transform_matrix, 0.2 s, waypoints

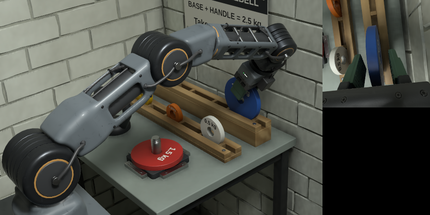R 675 114 138, -3 57 -82, 100 6 0, 43. Base. Camera -206 -832 759, 48 75 -46, 81 -58 -8
matrix: -0.050 0.998 -0.033 0.675 0.820 0.060 0.570 0.114 0.571 0.002 -0.821 0.138; gripper: 0.043
base: 0.000 0.000 0.000

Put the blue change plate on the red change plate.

matrix: -0.050 0.998 -0.031 0.675 0.820 0.059 0.570 0.115 0.571 0.002 -0.821 0.137; gripper: 0.036
